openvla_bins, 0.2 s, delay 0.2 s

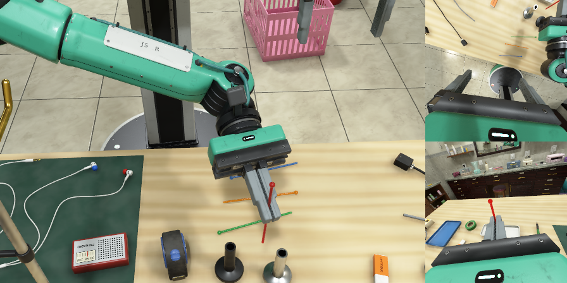R 79 99 618, 27 87 -42, -96 21 -20, 2. L 199 -172 692, 0 68 73, -99 11 -11, 110. Camera 711, 0 -68 -73

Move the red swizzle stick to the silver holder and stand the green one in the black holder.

132 129 128 128 127 126 0 128 128 128 128 128 128 255
